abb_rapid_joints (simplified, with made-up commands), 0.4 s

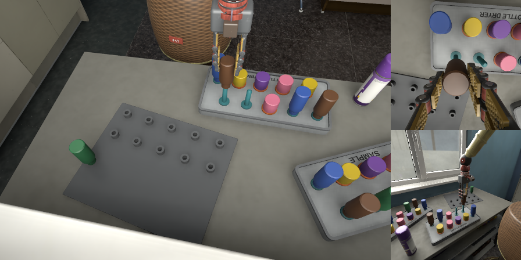R joints -35 3 37 101 0 38 20, 430 280 194, 1 1 -100, -25 97 0, 42. Torso joints 337. Base. Camera 932 406 711, -46 -22 -86, -37 93 -4
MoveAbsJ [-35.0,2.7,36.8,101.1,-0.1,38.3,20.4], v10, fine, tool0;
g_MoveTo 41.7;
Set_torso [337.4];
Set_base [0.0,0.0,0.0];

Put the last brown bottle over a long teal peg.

MoveAbsJ [-35.2,7.3,39.4,99.5,-0.8,34.0,21.2], v150, fine, tool0;
g_MoveTo 41.1;
Set_base [-0.1,0.2,0.0];
